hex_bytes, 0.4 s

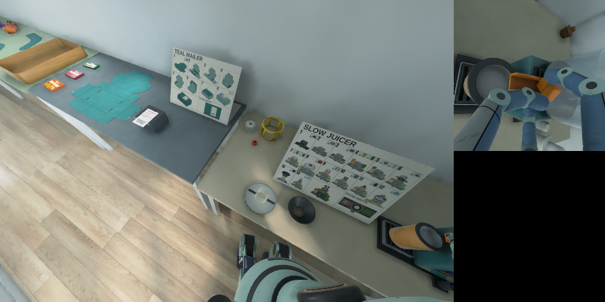R 681 504 11, 69 63 36, 64 -29 -71, 35, tips 0 17 125, 26 15 146, -26 15 147. Base. Camera 1462, 0 85 53, 100 0 0

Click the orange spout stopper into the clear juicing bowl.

7F580F7FD7CF80B80EC04800800800800800800800800800800800800
